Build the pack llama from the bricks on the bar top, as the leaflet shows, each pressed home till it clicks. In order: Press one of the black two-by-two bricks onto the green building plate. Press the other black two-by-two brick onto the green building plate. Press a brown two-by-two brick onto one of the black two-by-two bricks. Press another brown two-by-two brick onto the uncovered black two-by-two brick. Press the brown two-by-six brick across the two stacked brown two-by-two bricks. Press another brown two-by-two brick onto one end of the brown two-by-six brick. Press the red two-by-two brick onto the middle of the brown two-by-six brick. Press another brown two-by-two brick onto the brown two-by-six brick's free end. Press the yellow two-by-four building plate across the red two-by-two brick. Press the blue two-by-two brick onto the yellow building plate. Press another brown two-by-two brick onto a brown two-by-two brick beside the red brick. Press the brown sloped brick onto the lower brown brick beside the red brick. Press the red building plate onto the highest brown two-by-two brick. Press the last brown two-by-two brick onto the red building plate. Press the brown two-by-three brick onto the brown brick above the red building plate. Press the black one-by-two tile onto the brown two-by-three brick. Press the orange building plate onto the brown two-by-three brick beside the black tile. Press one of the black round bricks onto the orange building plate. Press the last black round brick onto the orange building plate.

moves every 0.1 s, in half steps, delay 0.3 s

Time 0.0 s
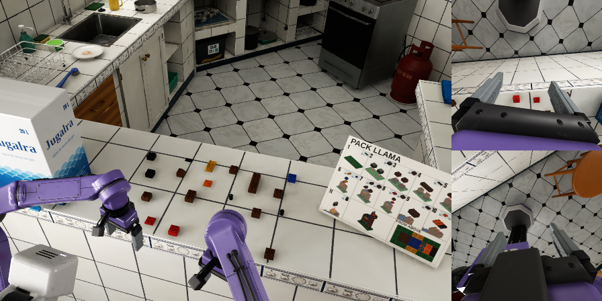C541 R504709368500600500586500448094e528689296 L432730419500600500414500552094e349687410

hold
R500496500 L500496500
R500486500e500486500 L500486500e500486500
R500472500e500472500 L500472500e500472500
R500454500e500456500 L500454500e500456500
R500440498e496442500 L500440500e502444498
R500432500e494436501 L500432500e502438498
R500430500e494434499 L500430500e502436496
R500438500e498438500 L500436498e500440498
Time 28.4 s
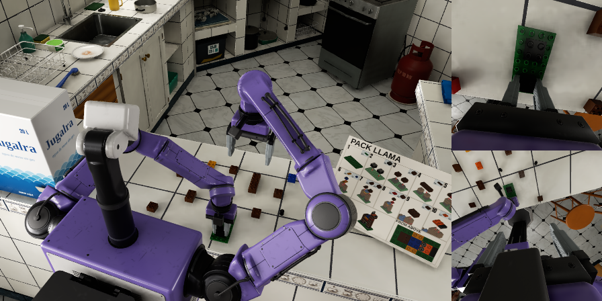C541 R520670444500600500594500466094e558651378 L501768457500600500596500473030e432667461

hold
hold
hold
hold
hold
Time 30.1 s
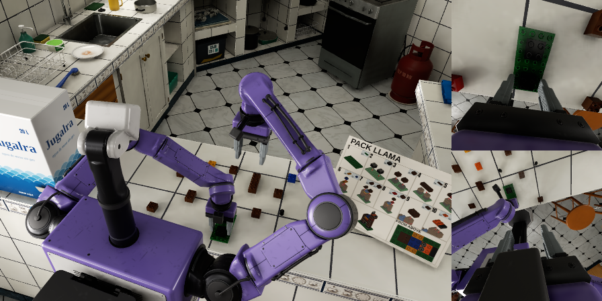C541 R521673445500600500594500465058e559652378 L501765457500600500596500474058e430666461

R518634554e534572536 L374494573e393468531
R518634554500496500500e528570535 L368500576e389474529
R520636554e524568535 L366504574e388480525
R520634554e520566534 L366502574e387484519
R520636554502496500500e516564534 L364504576e387488513
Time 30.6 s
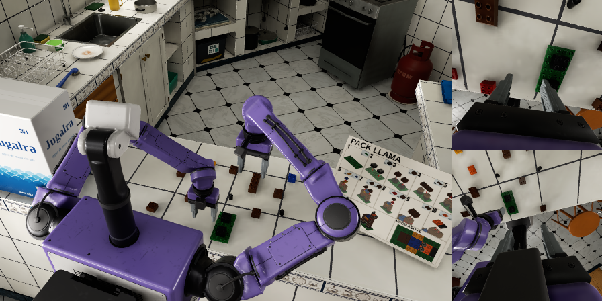C541 R524696454500600500594500467058e566663385 L484759467501600500596500473058e416658465

R520636554e512564535 L364504576
R520636554e510562533 L364504576
R520636554500498500500e506562536 L364504576
R520636554500496500500e502562538 L366504576
R520636554e498560538 L370504574
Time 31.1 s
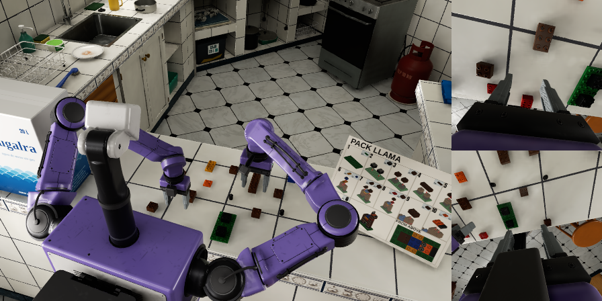C541 R528721465500600500595500469058e569675392 L459760481501600500596499473058e394655469

R520634554e496560537 L389504563
R520628550502498500500e492556537 L413504549
R517608542502498500500e490550535 L445502533
R514584533 L470500518
R511552521
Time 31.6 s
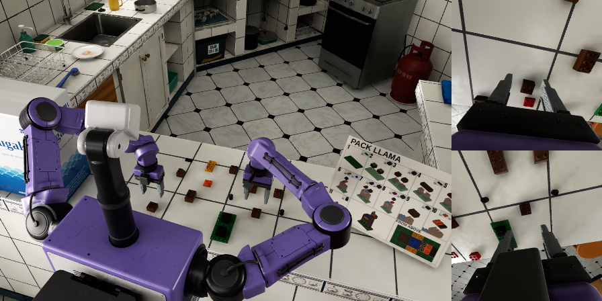C541 R532747475500600499596500471058e570687399 L436760495501600500596499473058e374656468

R505528511
hold
hold
hold
hold
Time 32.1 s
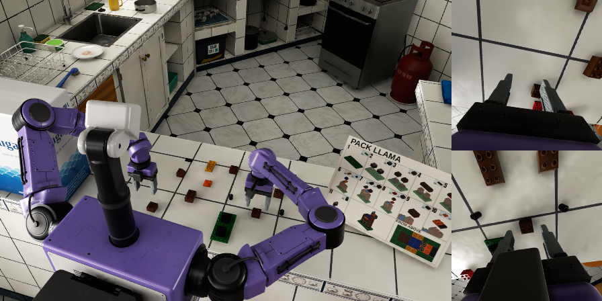C541 R534760480500600500596500472058e568694404 L430760498500600500596500473058e370656467

R500518498500498500488
R497536494
R497552494
R498554496
R498540498
hold
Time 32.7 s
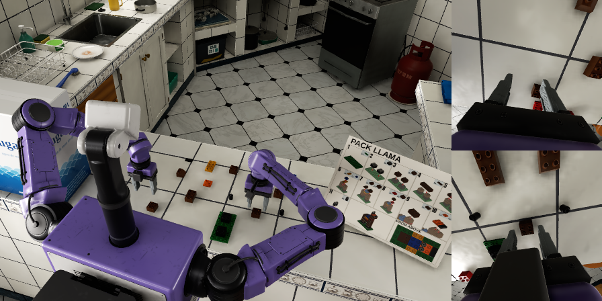C541 R534762480500600500596500472046e568694404 L430760498500600500596500473058e370656467

hold
R500502500500500500460
R500500500500500500460
R500500500500500500460
hold
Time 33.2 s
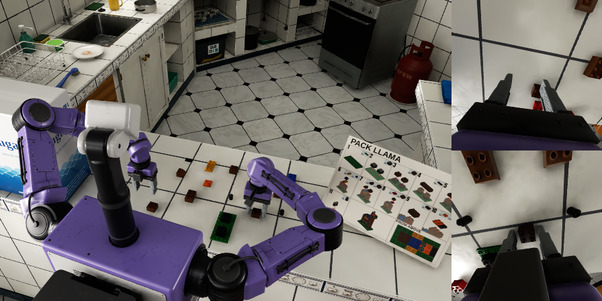C541 R534769479500600500596500473046e568697405 L430760498500600500596500473058e370656467

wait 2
R500482500e503498494
R498460498e503492494
R487440495
R469430490
R433436482
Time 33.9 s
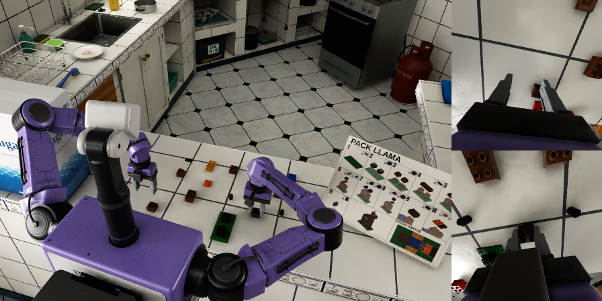C541 R534769479500600500596500473030e568697405 L430760498500600500596500473058e370656467

R402450473
R377466468500498500500e477472531
R373480467e472478538
R390494471e474486535
R417504478e477494531
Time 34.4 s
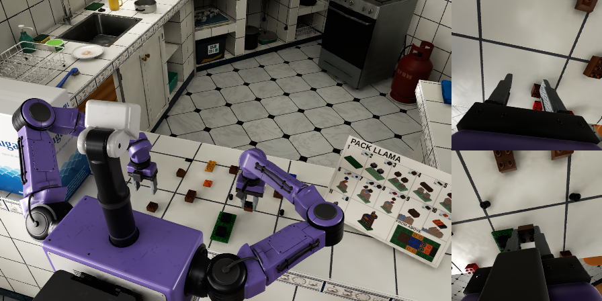C541 R524757477500600500596500473030e568692405 L430760498500600500596500473058e370656467

R450506486
hold
hold
hold
hold
